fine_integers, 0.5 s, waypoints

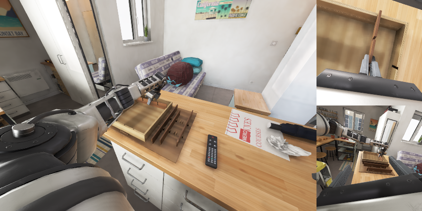R 417 -98 284, -12 99 -7, 90 14 42, 110. L 543 533 58, -8 38 -92, 98 21 1, 6. Base. Camera 106 59 472, 62 55 -56, 67 -75 0
41742,-9757,28407,-8997,-16161,-13962,11000,54267,53262,5841,-17592,-21906,-3654,565,0,0,0

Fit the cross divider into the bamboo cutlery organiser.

41756,-9743,28412,-8995,-16161,-13955,11000,54283,53544,5441,-17429,-21683,-3806,42,-60,2,-2
